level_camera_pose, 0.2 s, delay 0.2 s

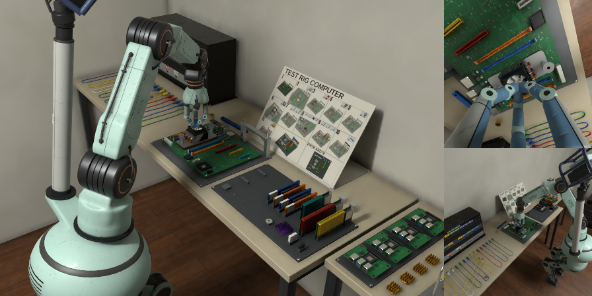R -91 804 1487, 1 100 0, -92 0 40, 0, tips 0 -6 147, 7 4 147, -6 4 147. Base. Camera 891, 0 52 85, 100 0 0
R477701622501600500408500540000t500500500i500500500m500500500 B500500500

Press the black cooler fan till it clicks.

R477702622t500503498i496498498m506498497
